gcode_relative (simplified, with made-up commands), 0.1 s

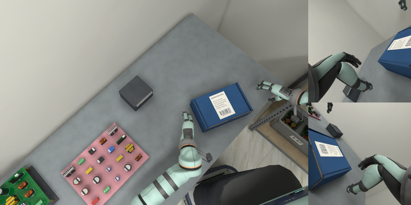R 444 -194 157, 30 15 -94, 82 47 33, 60, tips 13 3 105, 17 76 105, 3 76 105. L 432 169 161, 45 -15 -88, -84 27 -47, 59, tips 12 -3 105, 18 -75 105, 3 -75 105. Base. Camera 246 368 1096, 32 -11 -94, -33 -94 0

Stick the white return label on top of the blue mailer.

T1 G91 G1 X0.6 Y-12.5 Z1.6 A1.5 B-1.8 C-1.9 S61.1
T2 G91 G1 X0.0 Y0.0 Z0.0 A0.0 B0.0 C0.0 S59.3
